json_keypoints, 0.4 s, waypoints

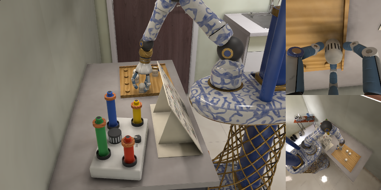R 438 -235 844, 12 7 -99, 52 85 12, 49, tips 0 -32 147, 28 17 146, -28 16 146. Base. Camera 494 1039 1552, -4 -86 -51, -100 6 -3
{"arm": {"points": [423.3, -243.7, 963.3, 420.2, -264.6, 840.2, 456.0, -206.3, 848.8], "thumb": [0.0, -32.3, 146.6], "index": [28.2, 16.7, 146.3], "middle": [-27.9, 16.1, 146.4]}, "base": [0.0, 0.0, 0.000]}

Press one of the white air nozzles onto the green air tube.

{"arm": {"points": [423.4, -243.5, 963.4, 424.0, -258.4, 841.3, 452.2, -212.3, 847.9], "thumb": [0.0, -23.8, 146.6], "index": [21.6, 12.8, 146.3], "middle": [-21.4, 12.7, 146.4]}, "base": [0.1, -0.1, 0.000]}
